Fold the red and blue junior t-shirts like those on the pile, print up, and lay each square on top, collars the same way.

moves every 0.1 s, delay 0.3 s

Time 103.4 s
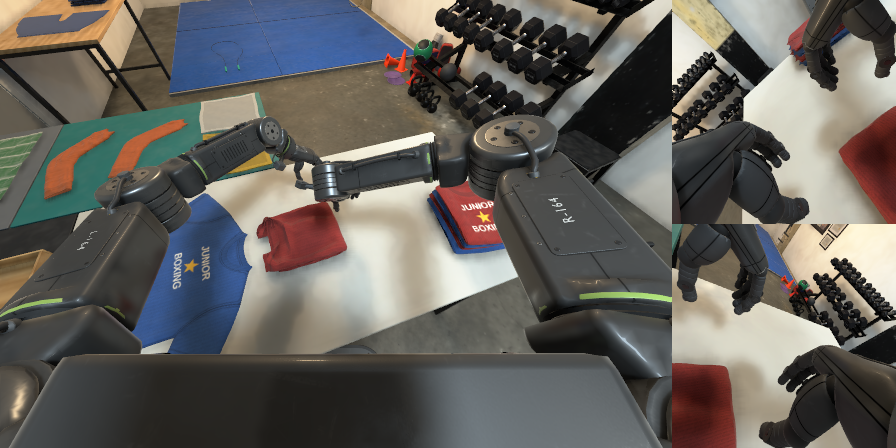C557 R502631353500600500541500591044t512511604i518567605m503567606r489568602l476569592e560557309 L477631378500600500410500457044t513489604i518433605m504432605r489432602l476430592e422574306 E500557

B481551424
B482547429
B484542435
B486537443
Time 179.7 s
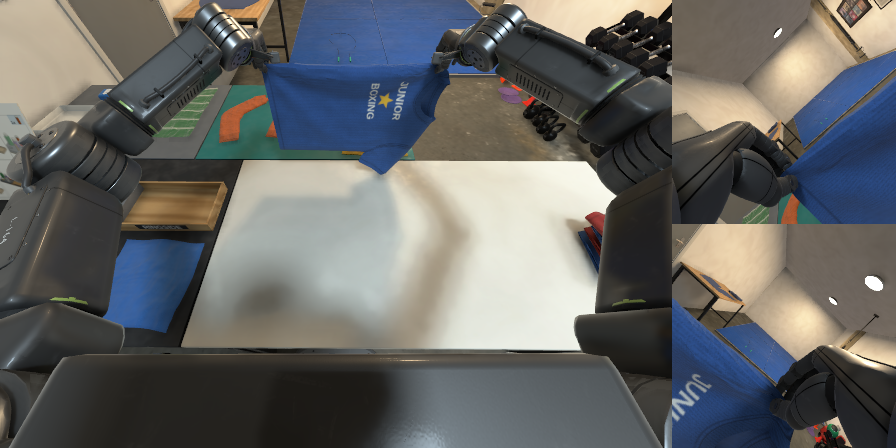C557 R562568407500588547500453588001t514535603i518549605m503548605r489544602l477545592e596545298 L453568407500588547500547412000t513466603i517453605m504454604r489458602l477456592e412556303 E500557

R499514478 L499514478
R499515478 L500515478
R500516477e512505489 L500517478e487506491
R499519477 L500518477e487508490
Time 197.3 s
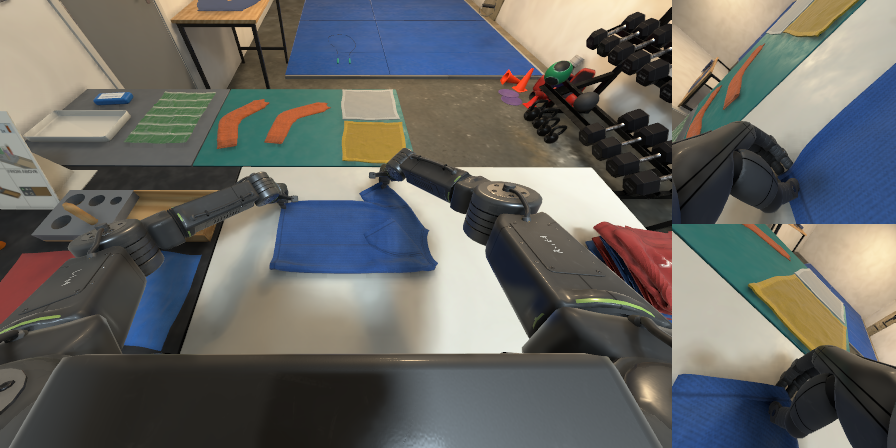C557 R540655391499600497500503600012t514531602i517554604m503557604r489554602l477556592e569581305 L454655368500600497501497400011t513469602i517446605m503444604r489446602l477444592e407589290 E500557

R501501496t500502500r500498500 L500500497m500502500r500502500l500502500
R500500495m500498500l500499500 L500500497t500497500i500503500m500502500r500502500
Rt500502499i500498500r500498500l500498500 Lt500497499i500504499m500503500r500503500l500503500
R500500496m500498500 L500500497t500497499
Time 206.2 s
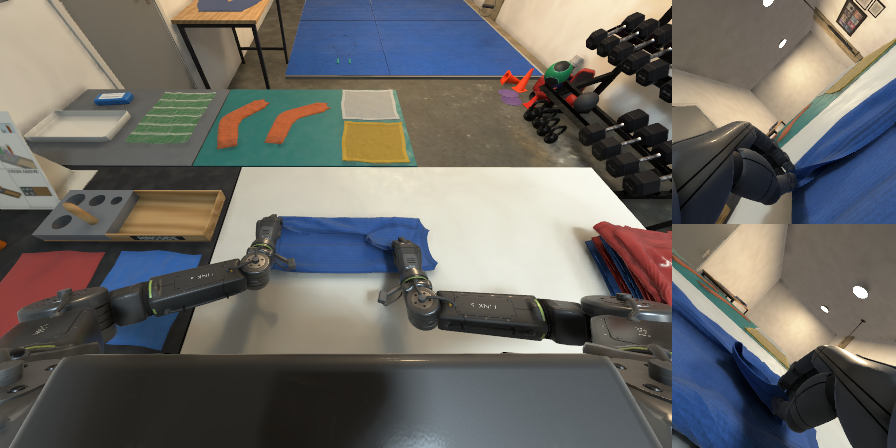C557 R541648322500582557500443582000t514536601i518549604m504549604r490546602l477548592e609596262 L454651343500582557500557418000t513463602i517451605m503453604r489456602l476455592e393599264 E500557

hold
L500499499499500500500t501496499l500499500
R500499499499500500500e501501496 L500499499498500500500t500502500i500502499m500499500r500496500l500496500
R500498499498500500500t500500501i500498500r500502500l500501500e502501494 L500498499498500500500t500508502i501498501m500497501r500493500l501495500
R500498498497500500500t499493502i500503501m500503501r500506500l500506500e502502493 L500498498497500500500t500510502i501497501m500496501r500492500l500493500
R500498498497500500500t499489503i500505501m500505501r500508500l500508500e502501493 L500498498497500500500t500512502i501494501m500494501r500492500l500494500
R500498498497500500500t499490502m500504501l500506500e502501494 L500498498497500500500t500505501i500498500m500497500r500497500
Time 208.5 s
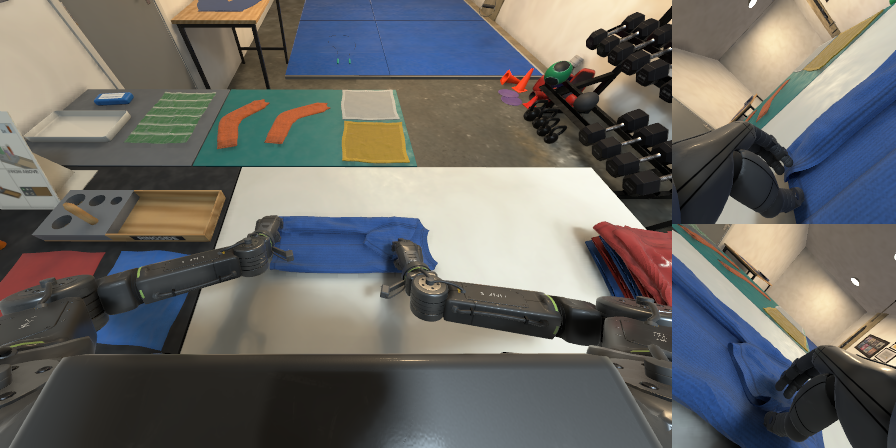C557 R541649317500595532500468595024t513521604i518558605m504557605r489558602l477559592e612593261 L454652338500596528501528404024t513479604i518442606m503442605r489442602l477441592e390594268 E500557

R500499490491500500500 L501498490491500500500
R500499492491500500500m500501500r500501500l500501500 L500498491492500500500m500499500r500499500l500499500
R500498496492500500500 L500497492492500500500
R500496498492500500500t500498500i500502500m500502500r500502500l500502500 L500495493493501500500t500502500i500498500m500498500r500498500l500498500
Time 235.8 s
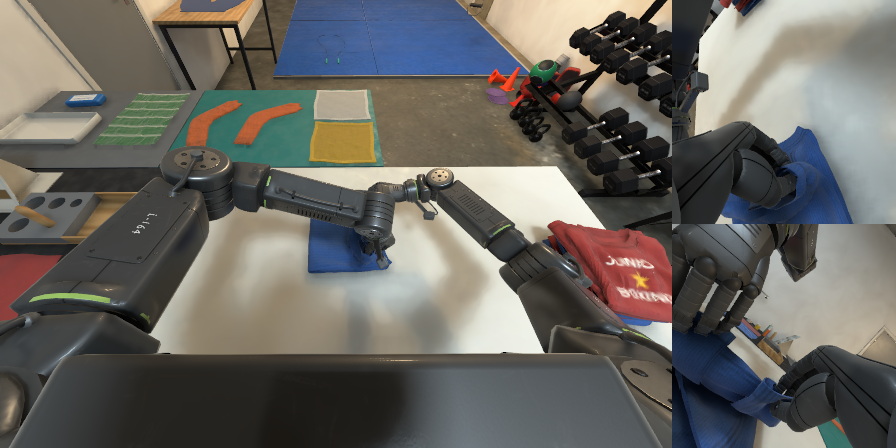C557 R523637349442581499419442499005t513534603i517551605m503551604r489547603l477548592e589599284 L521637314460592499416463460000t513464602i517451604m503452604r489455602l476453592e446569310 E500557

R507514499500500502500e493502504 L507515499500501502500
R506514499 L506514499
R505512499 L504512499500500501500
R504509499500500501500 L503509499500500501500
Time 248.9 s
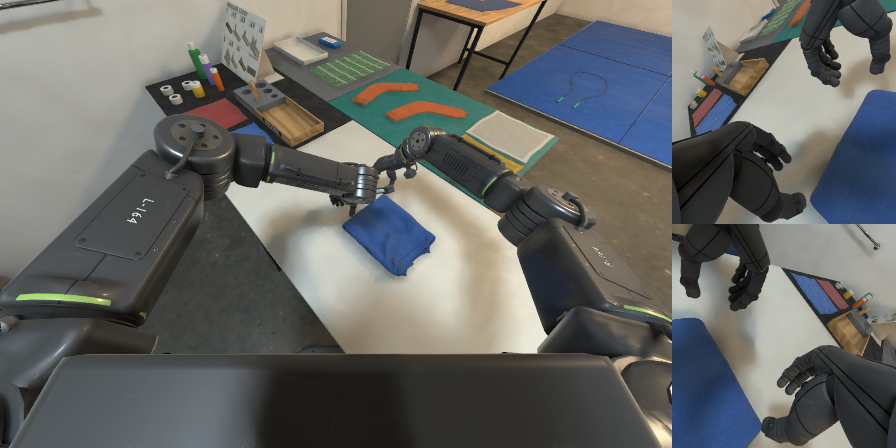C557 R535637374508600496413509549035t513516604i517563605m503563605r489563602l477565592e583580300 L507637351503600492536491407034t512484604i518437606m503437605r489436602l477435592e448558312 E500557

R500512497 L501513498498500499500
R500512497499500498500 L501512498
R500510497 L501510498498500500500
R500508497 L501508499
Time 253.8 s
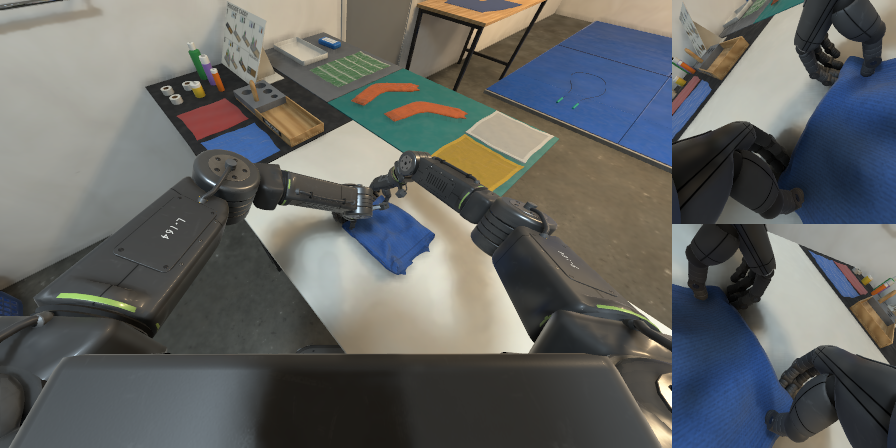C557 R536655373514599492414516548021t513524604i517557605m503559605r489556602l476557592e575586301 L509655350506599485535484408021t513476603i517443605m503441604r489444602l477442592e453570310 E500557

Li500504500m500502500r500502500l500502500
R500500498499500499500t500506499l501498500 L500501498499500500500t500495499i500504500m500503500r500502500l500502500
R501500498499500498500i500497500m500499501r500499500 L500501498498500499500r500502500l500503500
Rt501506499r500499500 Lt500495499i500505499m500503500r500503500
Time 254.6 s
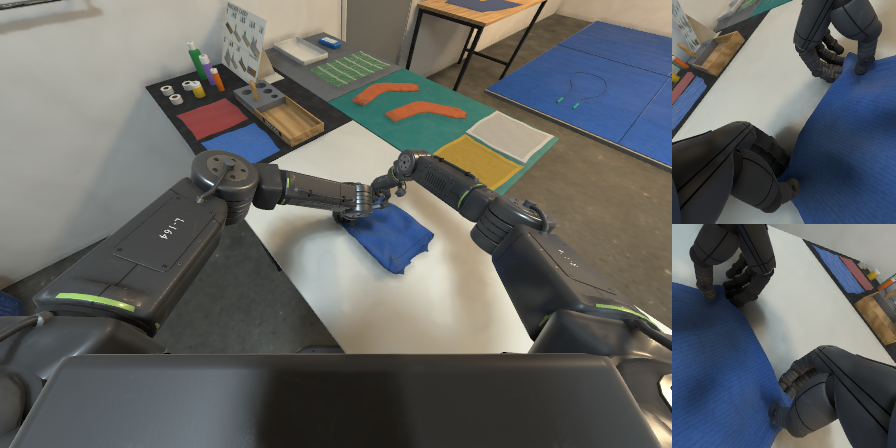C557 R537655373517598490415520548011t513530603i518553605m503554605r489552602l477553592e574586301 L509655349507598481535480408011t513469603i517447605m503446605r489449602l476447592e452570310 E500557

R501501497499500498500m500498500 L500501497498500499500i500505499
R501501497t500506499
R502501497499500498500 L500501497498500499500m500502500
Rm500498500r500499500l500499500
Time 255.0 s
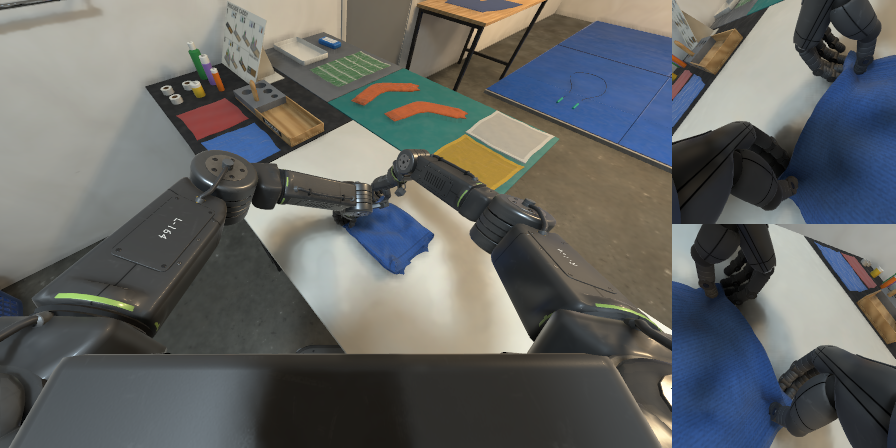C557 R537655372519598489415522548009t513531602i518552605m503553604r490549602l477551592e574585301 L509655349508598479535478409006t513467602i518448604m503448604r489451602l476449592e452570310 E500557

R502501498499500498500t500506498i499495498r500498500 L500501497498500499500t500496499
R502501498t500507498m500497499l500499500 Li500505499r500501500l501501500
R502501498499500498500i500494499l500499500 L500501497498500499500
Ri500494499 Lt500495499m500502499
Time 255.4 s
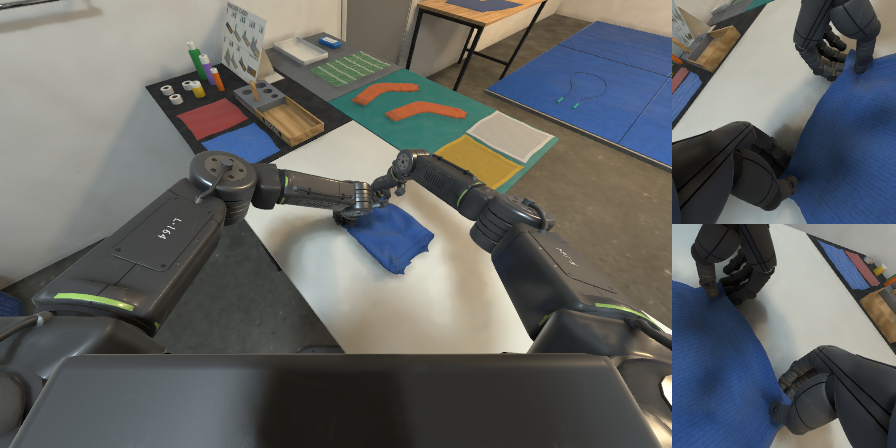C557 R537655372521597489415524548008t513531603i518552605m503552605r490549602l477550592e574585302 L510655348509597478534476409005t513466602i518449605m503448605r489451602l476450592e452571310 E500557

L500500497499500500500r500501500
Rm500497499r500499500l500499500 Li499505498m500503499l500501500
L500500498r500501500
R502498498 L501498498t500495498i499506498
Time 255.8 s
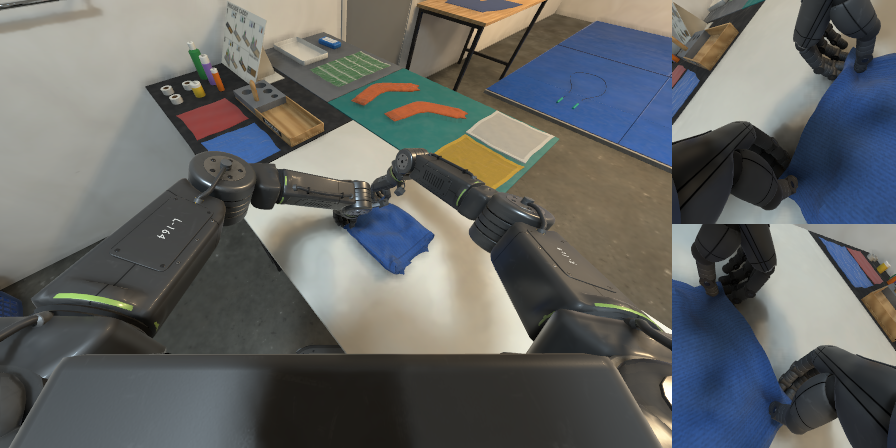C557 R537655372522597488416525547007t513532603i518552605m503551605r489548603l477549592e573585302 L510655348510597476534474410005t513466602i518449605m503448605r489452602l477451592e452571310 E500557

R502496497501500501500 L501496497501500500500
R503492496 L501492496502500501500
R503489496501500502500i500494498r500499499 L501489496503500501500
R503485496501500502500t500507498 L502486496503500501500
R503484496502500503500 L502484495503500501500
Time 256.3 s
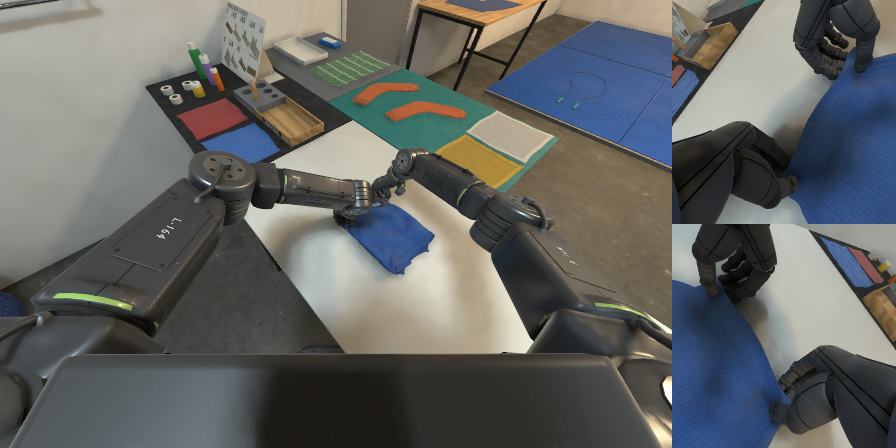C557 R538654371522597488416525547007t514532603i518551605m503551604r489547603l477548592e575585301 L510654347509597476534474410004t513466602i517450605m503449604r489453602l477452592e452570310 E500557

R503483495502500503500r500499500e514493497 L502483495503500501500r500501500
R503483495502500503500i499494498 L502483495503500501500
R503483495501500503500t500507497l500499500 L502484495503500501500
R502485496501500503500 L501486496
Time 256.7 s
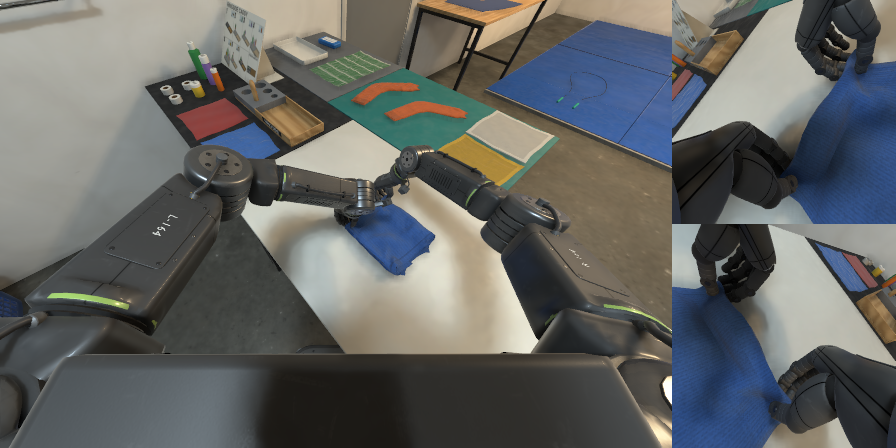C557 R539650370520597489415522548006t514532603i518551605m503550604r489547602l477548592e580583300 L511650346508598480535478409003t513466602i517450605m503450604r489453602l477452592e451567310 E500557

R502487497501500502500 L501488496502500501500
R501490497t500507498m501497500 L500490497
R501493498501500501500
hold
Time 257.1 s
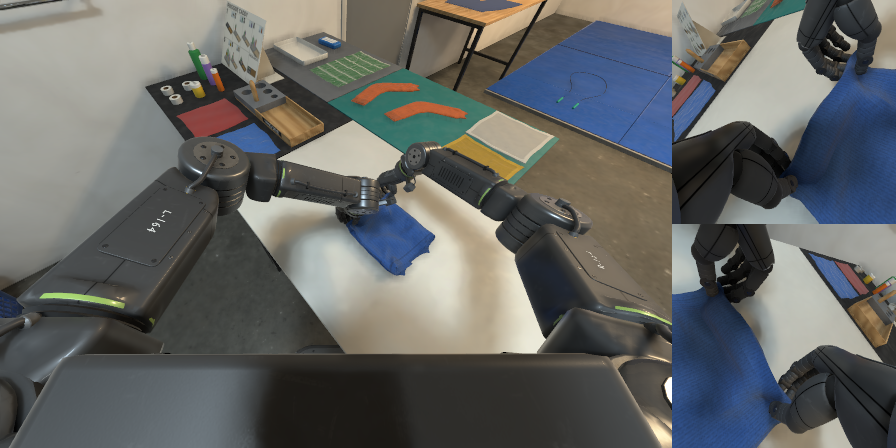C557 R540646369516598491414519548006t514532603i517551605m503550604r489546602l477547592e585582298 L511645345507598483535481408003t513466602i517450605m503450604r489454602l477452592e451564311 E500557

Ri500493498r500499500 L499498499
R499499499t500508497 L499499499e502497500
hold
hold
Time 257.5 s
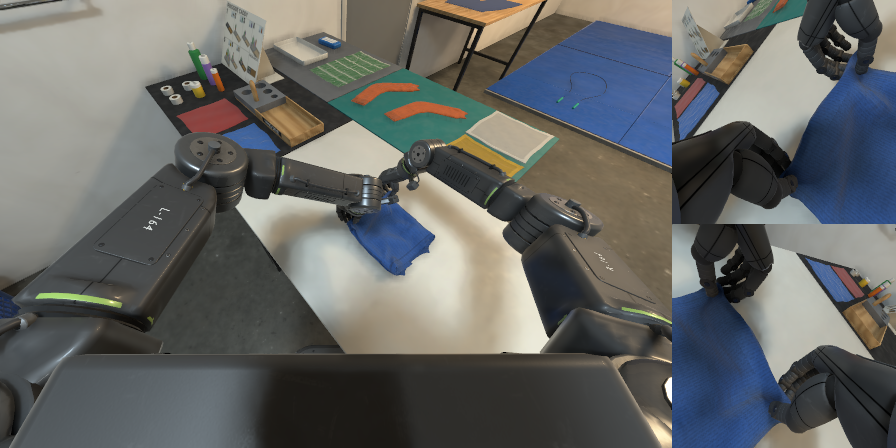C557 R540644369515599492414517548006t514532603i517551605m504550605r489546602l477547592e586581298 L512644345506598484535482408003t513466602i517450605m503450604r489454602l477452592e451564311 E500557

hold
hold
R500496498e502503500 L500496498501500500500
R501494497500500501500 L501494496502500501500
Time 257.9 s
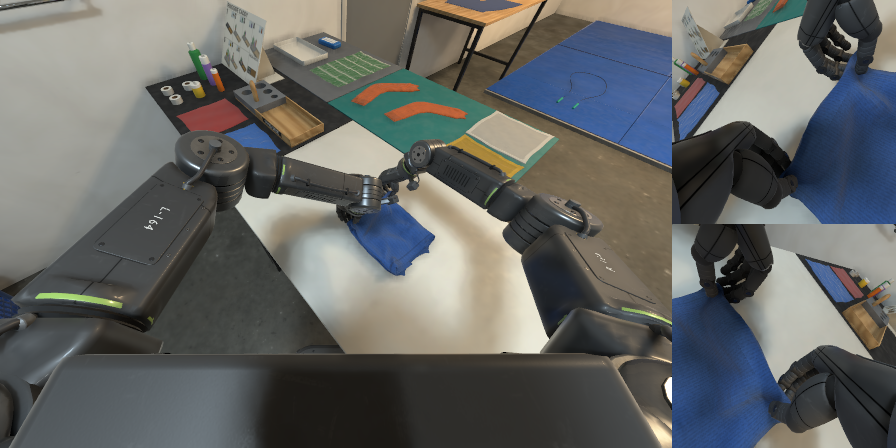C557 R540644369515599492414517548006t514532603i518551605m504550605r489546602l477547592e586581298 L512644345506598483535482408003t513466602i517450605m503450604r489454602l477452592e451563311 E500557

R502491496501500501500 L502491495
R503489495501500502500 L502490494502500501500
R503488494501500502500 L502489494502500501500
R503488494501500502500 L502488494503500501500e506489501
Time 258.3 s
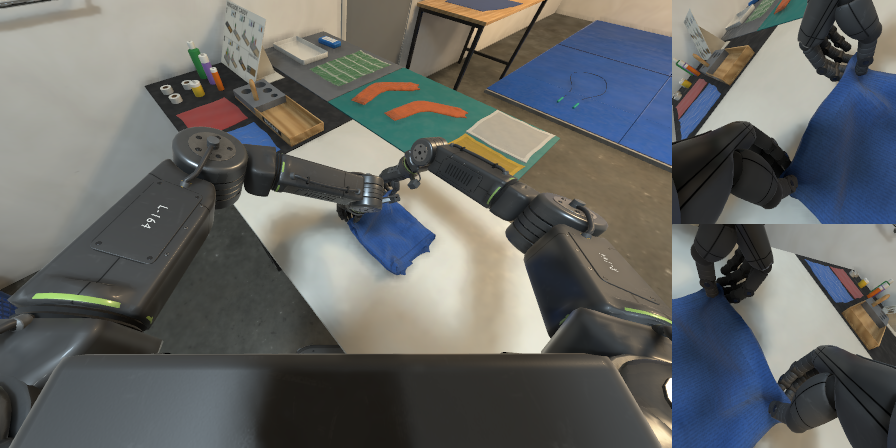C557 R540641368514599492414516548006t514532603i518551605m504550605r489546602l477547592e588580297 L512641344506599485535484408003t513466602i517450605m503450604r489454602l477452592e451561311 E500557

R504487495501500502500 L503487494e508485501
R504486495502500502500 L503486494503500501500e507481500
R505484494502500503500 L503484493e505483500
R504483493502500503500 L503483493503500501500e504487500
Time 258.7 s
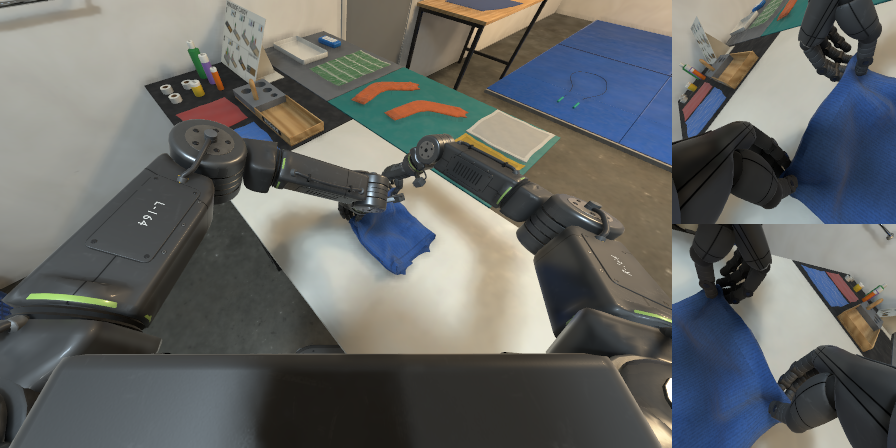C557 R541637367512599493413514548006t514532603i518551605m504550605r489546602l477547592e591579296 L513637343505599488535487407003t513466602i517450605m503450604r489454602l477452592e452557312 E500557

R504483493501500503500 L503484493503500501500e501494500
R504482494501500503500 L504482493503500501500e501495501
R505480495501500503500 L503481494503500501500
R504480495502500503500 L503480493503500501500
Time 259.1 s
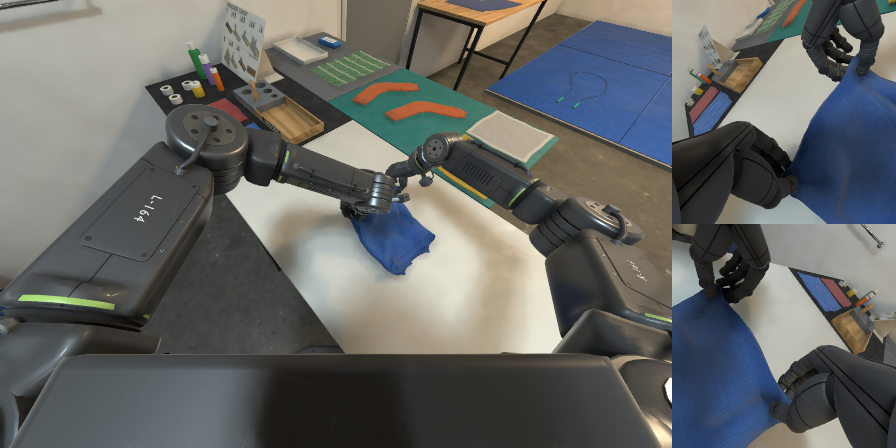C557 R543633366509600495413510548006t514532603i518551605m504550605r489546602l477547592e595578293 L515632341504599491535490407003t513466602i517450605m503450604r489454602l477452592e454553312 E500557

R504479494502500503500 L503480494503500501500
R503478494502500503500 L503479494504500501500e504484499
R503477495502500503500 L502478495504500501500e507479498
R502476496502500503500 L501477495503500502500e507475497
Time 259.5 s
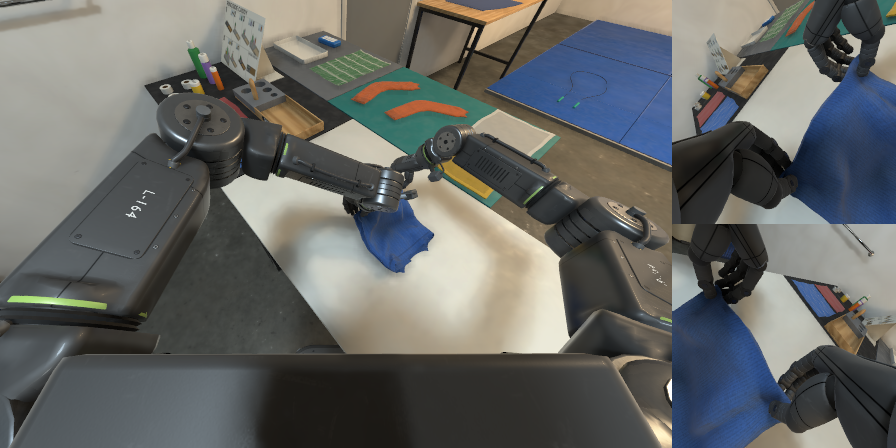C557 R544626364505600497413506549006t514532603i518551605m504550605r489546602l477547592e599576291 L516626340502600494535494407003t513465602i517450605m503450604r489454602l477452592e454550312 E500557

R502476497501500503500 L500477496503500502500e507474496
R501475498501500503500 L500475497503500501500e506476496
R501474498501500503500 L500474497503500501500e505475495
R500474498502500503500 L499473498503500501500e504476495
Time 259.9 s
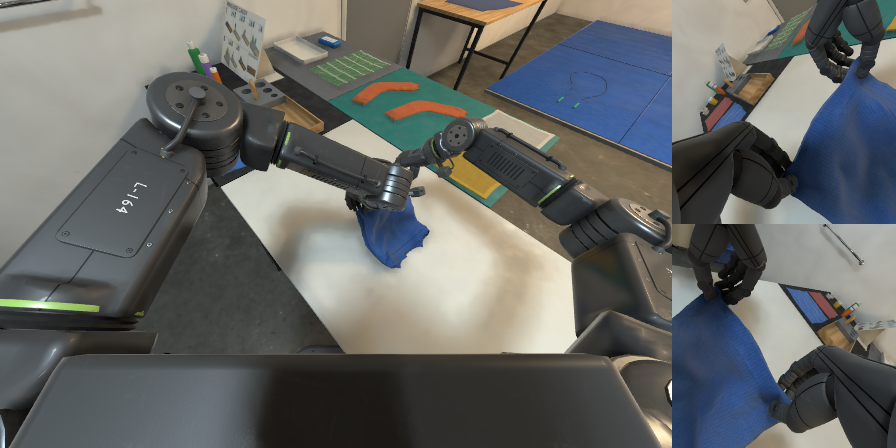C557 R546619363502600499413502549006t514532603i518551605m504550605r489546602l477547592e602574289 L517619339501600498536498407003t513465602i517450605m503450604r489454602l477452592e456542311 E500557

R500472498502501503500 L499473498503501501500e503475494
R499471499502501503500 L499472499503501501500e501476494
R499470499 L498471499503501501500e500476493
R499470499501501502500 L498470500503501501500e499477493
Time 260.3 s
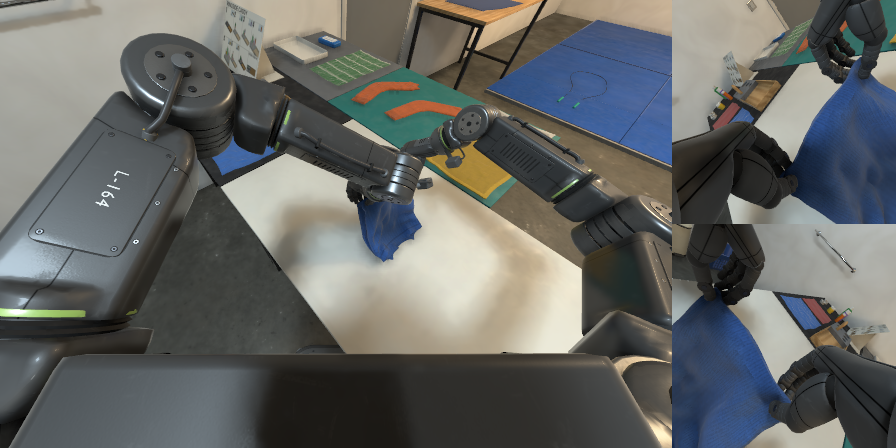C557 R546611363498600501413498549006t514532603i518551605m504550605r489546602l477547592e604571288 L517611338499600502535502406003t513465602i517450605m503450604r489454602l477452592e457534309 E500557

R499469499501501503500 L497469500e498477492
R499469499501502503500 L497469500502501501500e498478492
R499469499502502503500 L497469500502501501500e497479492
R499469499 L497470500503502501500e496480492
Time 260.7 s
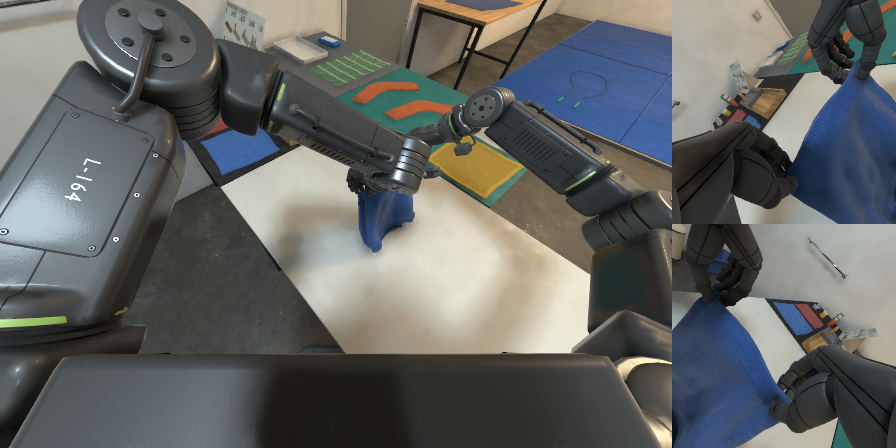C557 R546601363496600502413495550006t514532603i518551605m504550605r489546602l477547592e605568288 L517601339499600505534505406003t513465602i517450605m503450604r489454602l477452592e457526307 E500557

R499471499502502502500 L497471501503502501500e496482492
R499471500501502502500 L496472501503502501500e495483492
R499473500501503502500 L496473502502502501500e494485493
R498474501501503502500 L495475503502503501500e495482491
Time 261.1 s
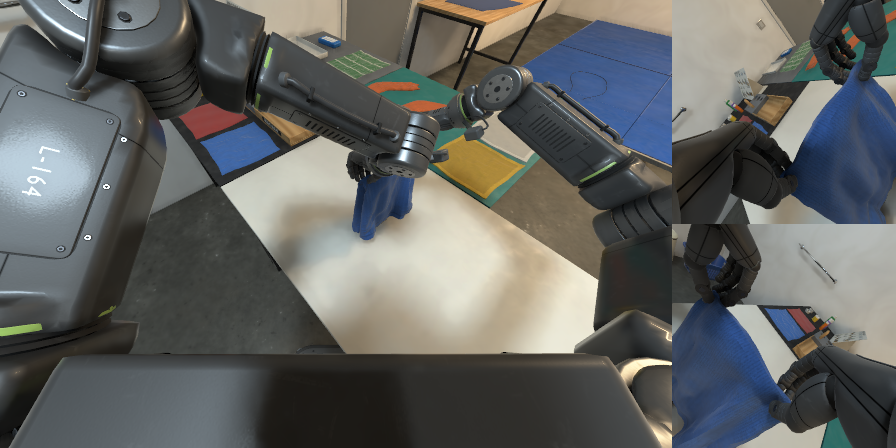C557 R546591363493600504415492551006t514533603i518551605m504550605r489546602l477547592e606565288 L516591339498600508532508406003t513465602i517450605m503450604r489454602l477452592e456519304 E500557

R497476502502504502500 L493476507502504501500e495478488
R495477504502505502500 L490477510503506501500e494476486
R493477507502507502500 L487477515503507500500e490477486
R491478510501508502500 L485477518503508500500e485483490
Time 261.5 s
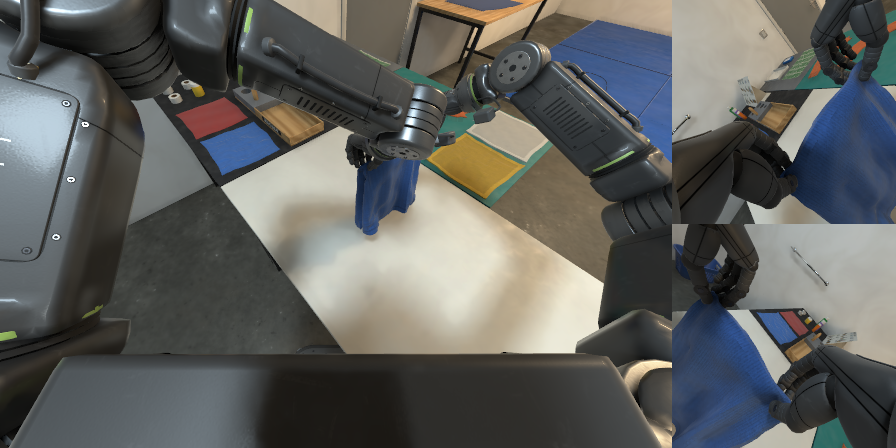C557 R545583364491599506417489554006t514533603i518551605m504550605r489546602l477547592e606562289 L515583341497599510529511405003t513465602i517450605m503450604r489454602l477452592e454512301 E500557

R489478513502509502500 L482478522502509500500e480490494
R488479514502510502500 L481479525502510500500
R487481515502510502500 L480481527502510500500
R486482515501510501500 L479482528503510500500
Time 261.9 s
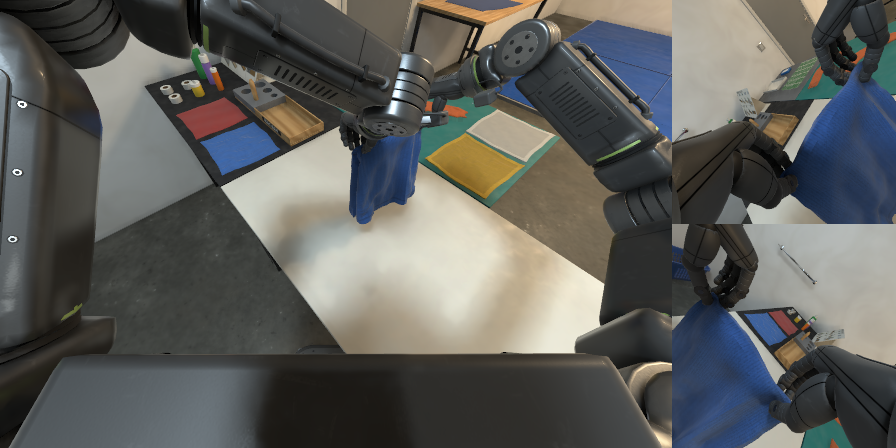C557 R543576367489599508422486561005t514533603i518551605m504550605r489546602l477547592e604559291 L511576347497599513521514403003t513465602i517450605m503450604r489454602l477452592e449506297 E500557

R486484516501510501500 L479485528502510500500e472509505
R486486516502510501500 L479486528502510500500e471515508
R487488516502510501500 L480488528502510500500
R487489516502509501500 L481490527502509500500
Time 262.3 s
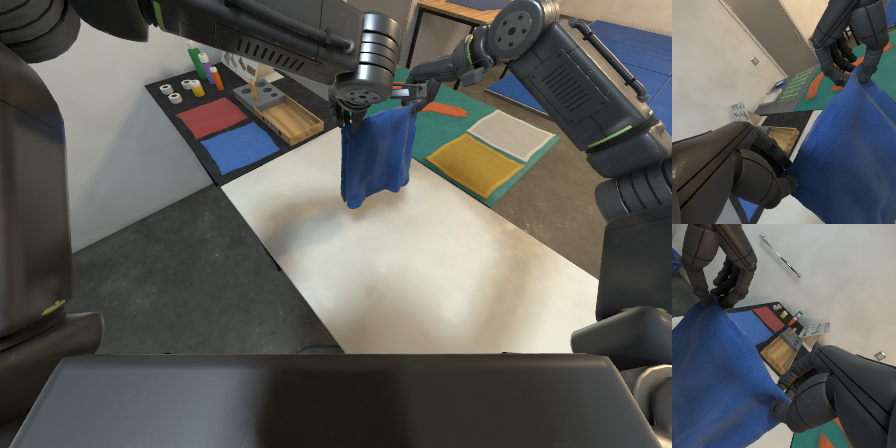C557 R539570372488599511430484569005t514533603i518551605m504550605r489546602l477547592e600556295 L505570356499599516509516402003t514465602i517450605m503450604r489454602l477452592e441506297 E500557

R487490516501509501500 L481491527502508500500
R487491516501508500500 L482492526502508500500
R487492516501508500500 L482493526502508500500
R487492516502508500500 L482493527502508500500
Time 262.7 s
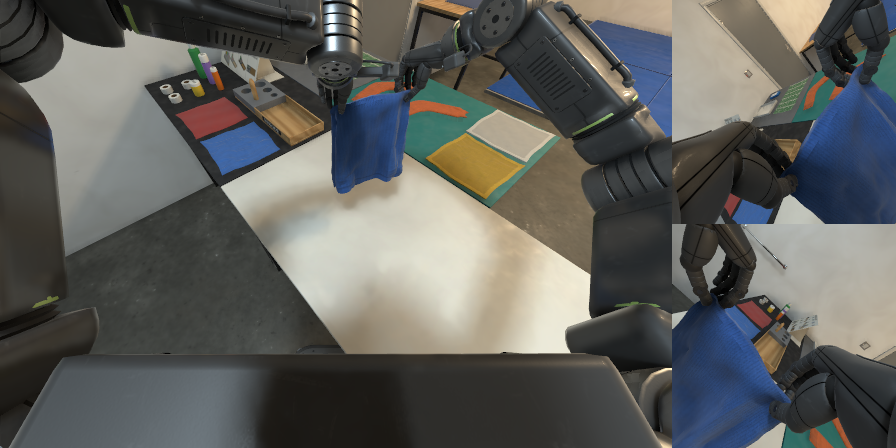C557 R535566378488598514438482576005t513533603i518551605m504550605r489546602l477547592e596554299 L499566365500598517499517402003t514465602i517450605m503450604r489454602l477452592e433510298 E500557

R487492516502508501500 L482494527501507500500
R486493517501508501500 L483494527501507500500
R486494517501507501500 L484495526501507500500
R487494517501507500500 L485495526501507500500e497512506
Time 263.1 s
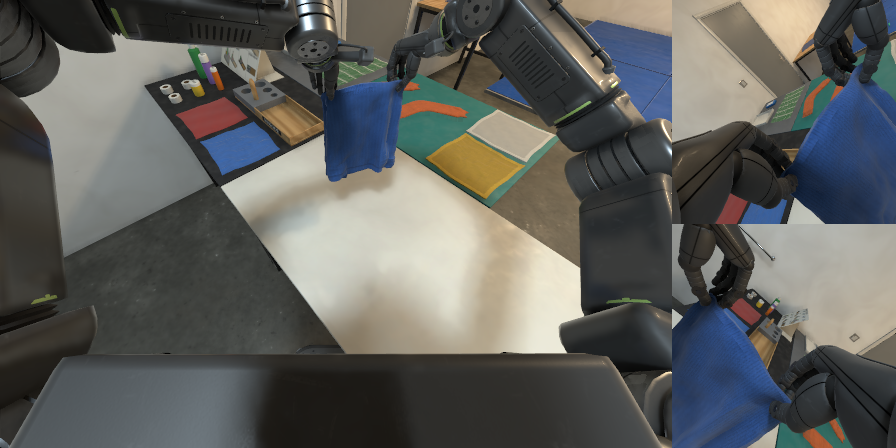C557 R531564384490598516445481581005t513533603i518551605m504550605r489546602l477547592e590552302 L494564375502598519490519402003t514465602i517450605m503450604r489454602l477452592e429514300 E500557

R487495516501507500500 L485495526501507499500e499512506
R487495516501507500500 L485496525501506499500
R487496516501506500500 L485496524501506500500
R488496515501506500500 L486497524501505500500
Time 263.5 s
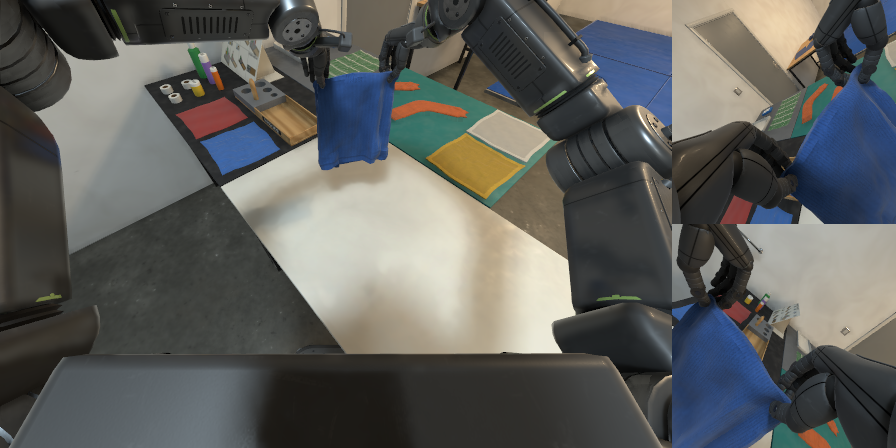C557 R527563390490598517452481585005t513533603i518551605m504550605r489546602l477547592e583550306 L489562383503598519482519404003t514465602i517450605m503450604r489454602l477452592e427517301 E500557

R489497515501505500500 L486497523501505500500
R489497514501505500500 L488499522501505500500
R490497513501505500500 L488498520501505500500
R490498512501505500500 L489499519501505500500
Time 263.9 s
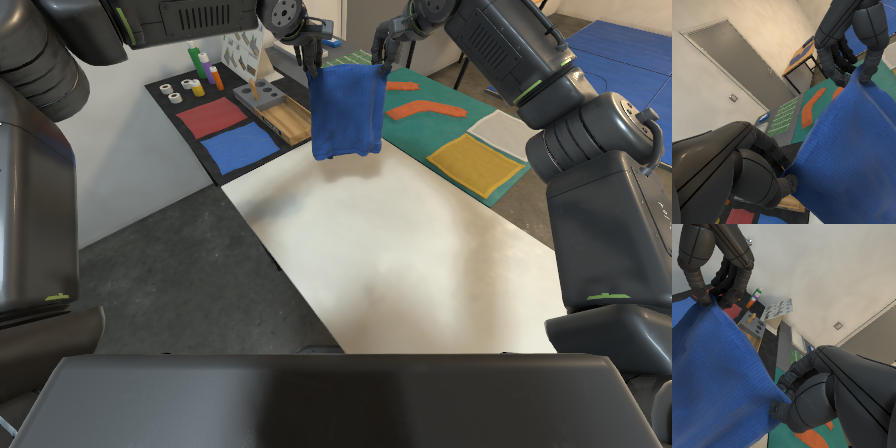C557 R523561396491598518458480588005t513533603i518551605m504550605r489546602l477547592e576548308 L485561392505598519476520405003t514465602i517450605m503450604r489454602l477452592e428521303 E500557

R491498511501505500500 L490498517501504500500
R492499511501504500500 L491499516501504500500
R492499510501504500500 L492499514
R493499508 L493499512500503500500
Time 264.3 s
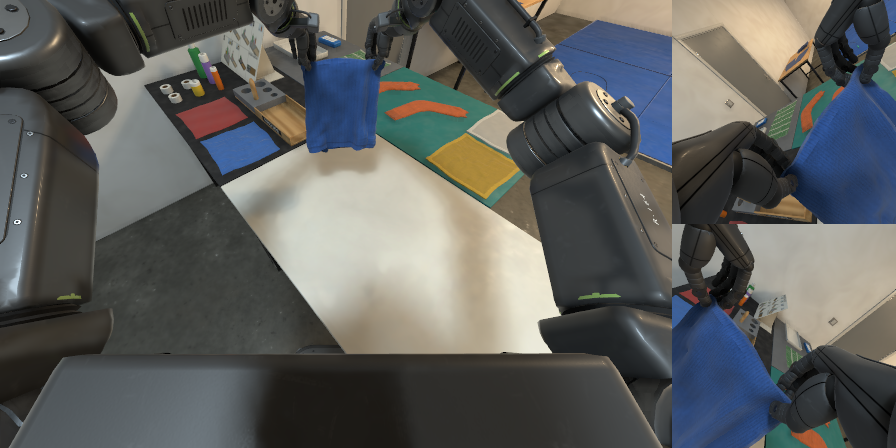C557 R519561400492598519462479590005t513533603i518551605m504550605r489546602l477547592e569546310 L481561399506598519470520407003t514465602i517450605m503450604r489454602l477452592e429526305 E500557

R496498504500502500500 L495499507
R498498501 L497499503
hold
hold
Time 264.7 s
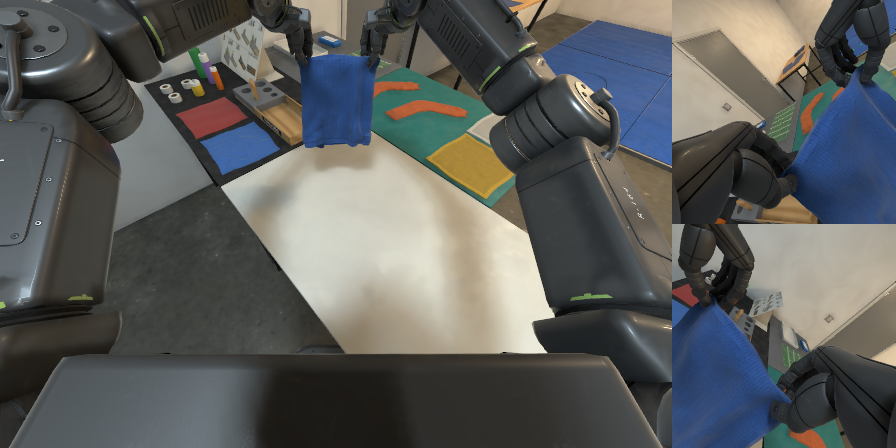C557 R517561404493598519466479592005t513533603i518551605m504550605r489546602l477547592e564545311 L479561404507598519467520408002t514465602i517450605m503450604r489454602l477452592e433530307 E500557

hold
hold
hold
hold
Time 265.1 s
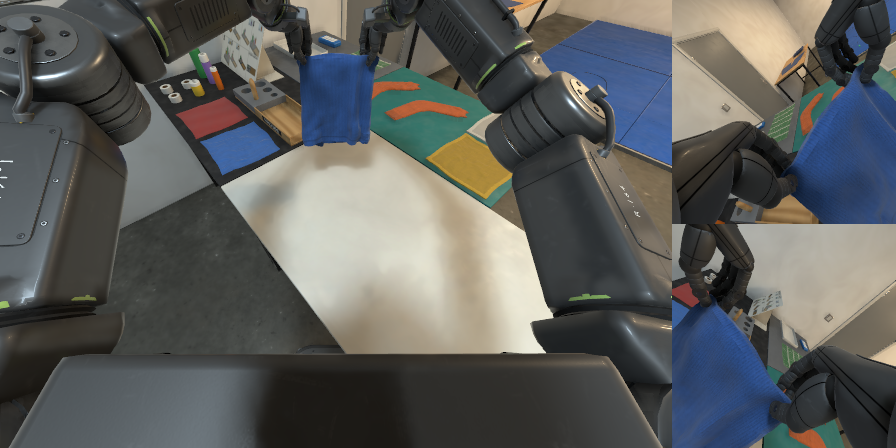C557 R517561404493598519466479592005t513533603i518551605m504550605r489546602l477547592e563544311 L479561404507598519467520408002t514465602i517450605m503450604r489454602l477452592e433530308 E500557

hold
hold
hold
hold
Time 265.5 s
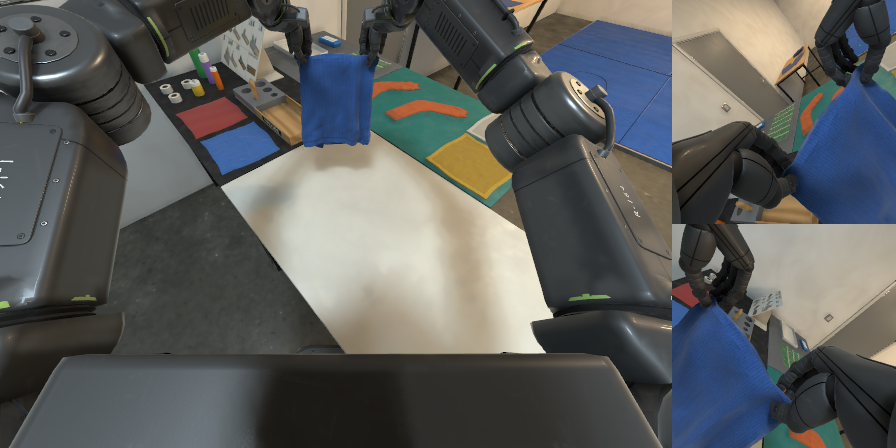C557 R517561404493598519466479592005t513533603i518551605m504550605r489546602l477547592e563544311 L479561404507598519467520408002t514465602i517450605m503450604r489454602l477452592e433530307 E500557

hold
hold
hold
hold
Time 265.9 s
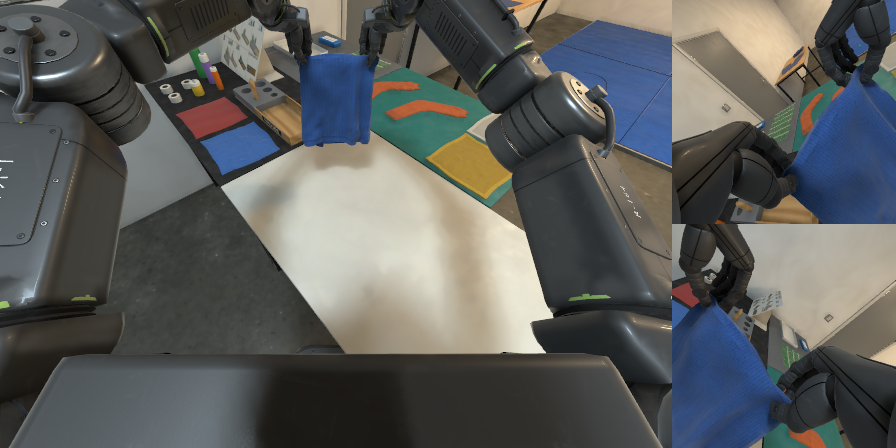C557 R517561404493598519466479592005t513533603i518551605m504550605r489546602l477547592e563544311 L479561404507598519467520408002t514465602i517450605m503450604r489454602l477452592e433530308 E500557

hold
B497498495
B491495486
B484491475
L503497494501500500500 B478488466
B472485457
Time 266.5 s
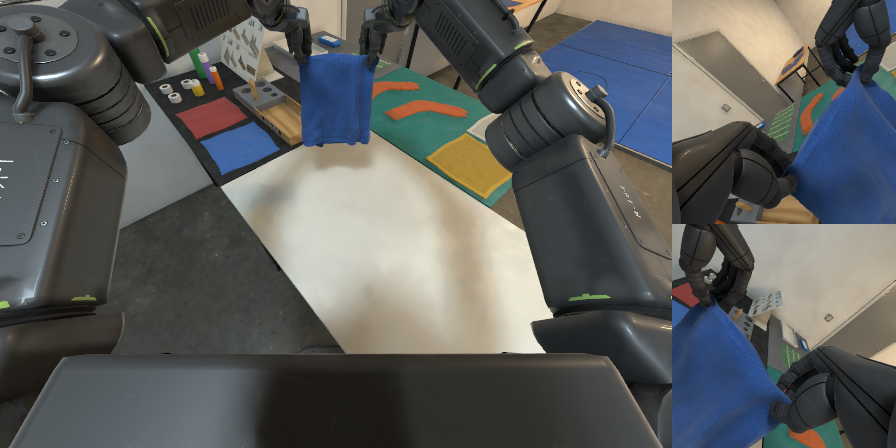C557 R517561404493598519466480592005t513533603i518551605m504550605r489546602l477547592e565544309 L479561404507598519467520408002t514465602i517450605m503450604r489454602l477452592e435530307 E500557

B467482449
B462479441
B457477434
Rr500499500 B453476428
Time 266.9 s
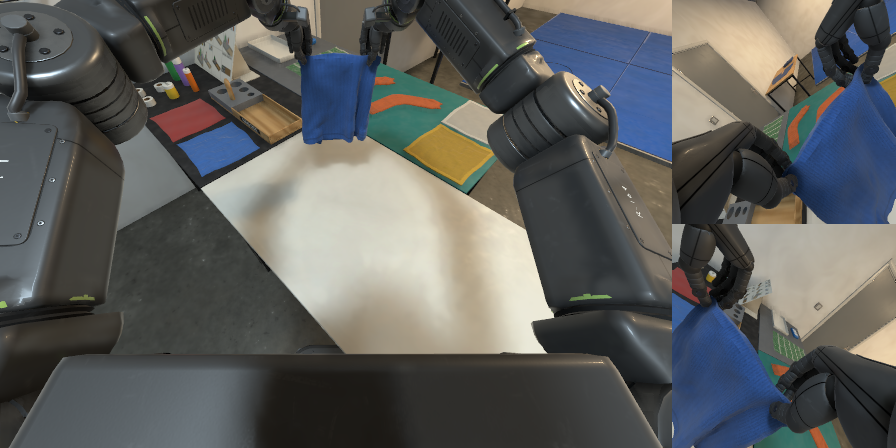C557 R517561404493598519466479592005t513533603i518551605m504550605r489546602l477547592e567544307 L479561404507598520467521408002t514465602i517450605m503450604r489454602l477452592e435530306 E500557

B450475423
B447474420
B445473417
B444472415
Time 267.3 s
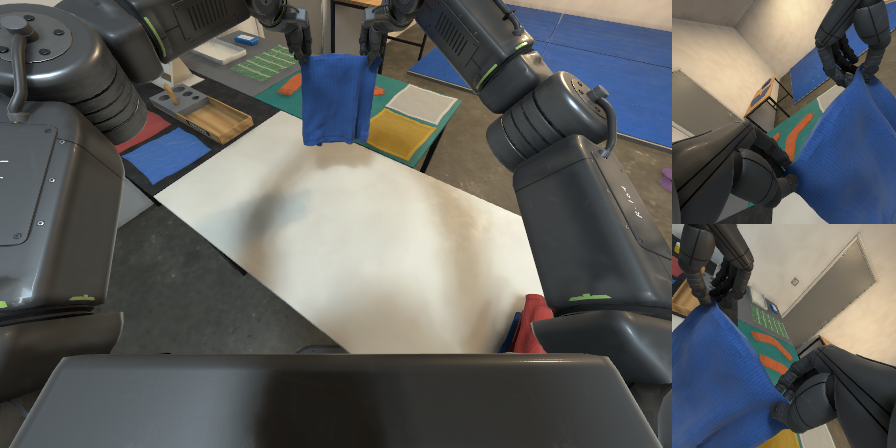C557 R517561404493598519466480592005t513533603i518551605m504550605r489546602l477547592e568544306 L479561404507598519467521408002t514465602i517450605m503450604r489454602l477452592e436530306 E500557

B444472414
B445473416
B446473418
B448474421
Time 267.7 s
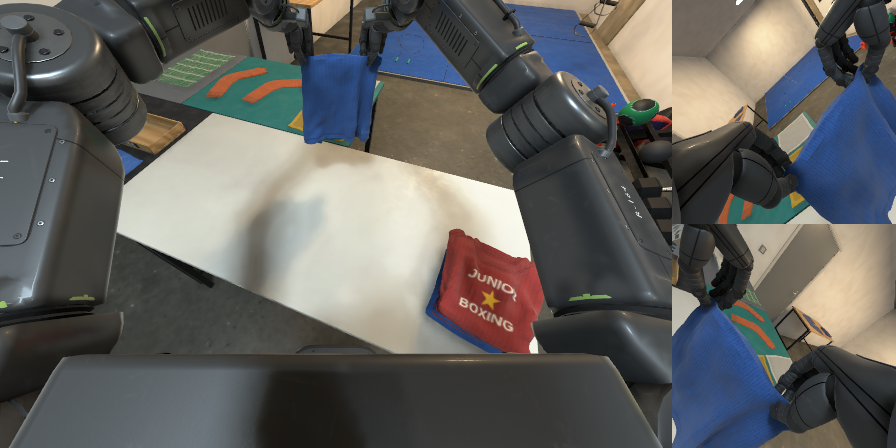C557 R517561404493598519466479592005t513533603i518551605m504550605r489545602l477547592e568544306 L479561404507598520467521408002t514465602i517450605m503450604r489454602l477452592e437530306 E500557

B451475425
L498499498 B455477430
B459479436
B464481444
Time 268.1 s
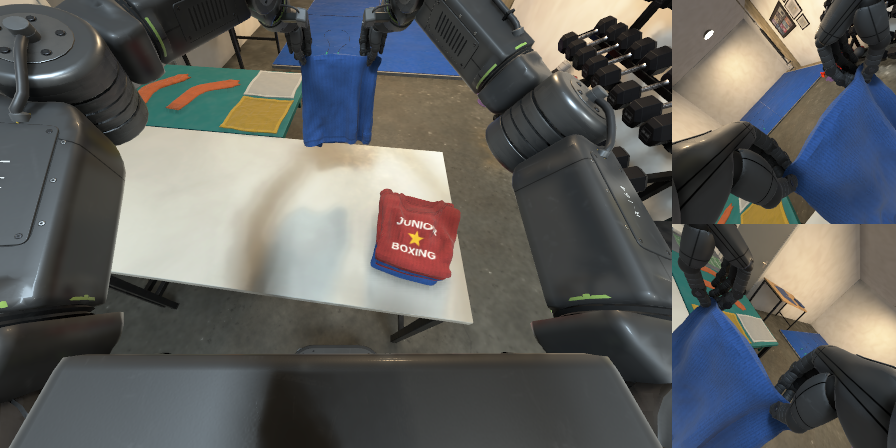C557 R516561404492598519466479592005t513533603i518551605m504550605r489545602l477547592e566544307 L479561404507598520467521408002t514465602i517451605m503450604r489454602l477452592e436530307 E500557

B469483452
B475486461
B481489470
B487493479
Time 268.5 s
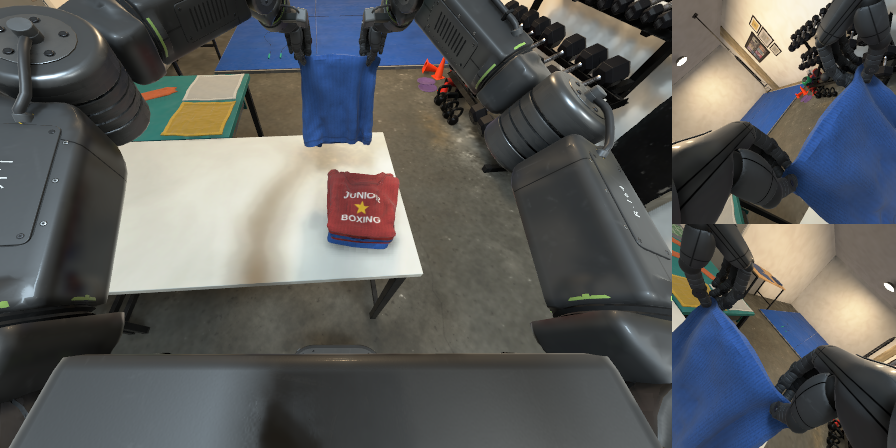C557 R516561404492598519466479592005t513533603i518550605m504550605r489545602l477547592e564545309 L478561404507598520467521408002t514465602i517451604m503450604r489454602l477452592e434530308 E500557

B493496489
hold
hold
hold
